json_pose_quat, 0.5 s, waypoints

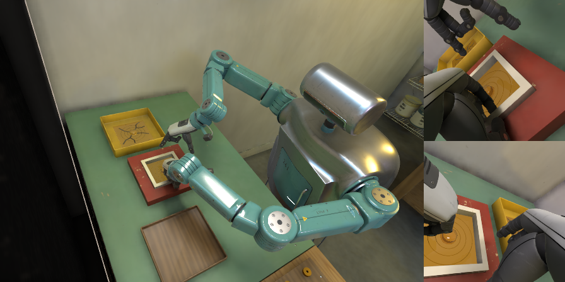R 547 -221 85, 0 0 -100, 89 -45 0, 72, tips 16 -12 123, 16 106 124, 6 43 74. L 588 -116 25, 1 0 -100, -19 98 0, 0, tips 18 -34 106, 18 -58 108, 6 -35 74. Base. Camera 764 431 782, -35 -64 -68, -93 34 16
{"right": {"position": [0.547, -0.221, 0.085], "rotation": [0.001, -0.852, -0.523, -0.003], "gripper": 0.072, "thumb": [0.016, -0.012, 0.123], "index": [0.016, 0.106, 0.124], "middle": [0.006, 0.043, 0.074]}, "left": {"position": [0.588, -0.116, 0.025], "rotation": [0.007, -0.095, 0.995, 0.001], "gripper": 0.000, "thumb": [0.018, -0.034, 0.106], "index": [0.018, -0.058, 0.108], "middle": [0.006, -0.035, 0.074]}, "base": [0.000, 0.000, 0.000]}

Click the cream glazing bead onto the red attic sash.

{"right": {"position": [0.523, -0.256, 0.122], "rotation": [0.001, -0.852, -0.523, -0.002], "thumb": [0.016, -0.012, 0.124], "middle": [0.006, 0.044, 0.074]}, "left": {"position": [0.589, -0.116, 0.026], "gripper": 0.019, "thumb": [0.017, -0.019, 0.107], "index": [0.016, -0.073, 0.107], "middle": [0.006, -0.040, 0.075]}}
